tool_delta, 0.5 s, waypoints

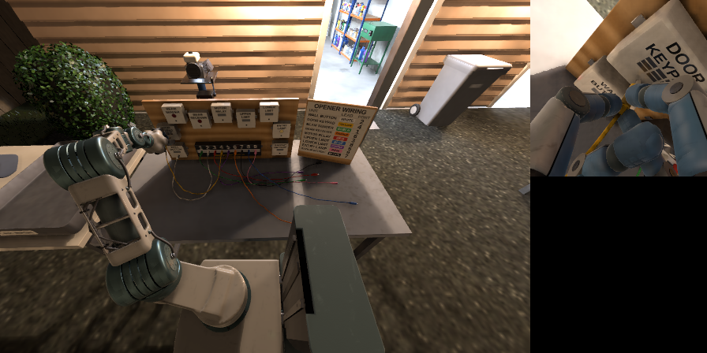R -487 537 706, -5 64 76, 100 0 7, 2, tips 0 -9 157, 23 0 157, 0 12 156, 24 0 99. Base. Head -90 48. Camera 727, 0 74 67, 100 0 0

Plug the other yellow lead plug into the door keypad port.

R503502507500500500498t500504498i506500501m500494497r500500500 B500500500 E501500
